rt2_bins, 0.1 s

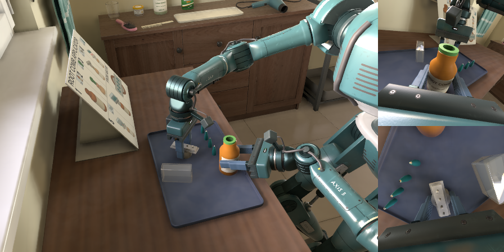R 551 -73 24, 1 0 -100, 51 86 0, 42. L 438 14 52, 84 -48 -26, -50 -87 0, 52. Base. Camera 608 638 637, -9 -80 -59, -99 14 -4

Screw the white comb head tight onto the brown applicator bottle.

0 128 128 128 128 128 128 183 128 128 128 128 128 128 146 128 128 128
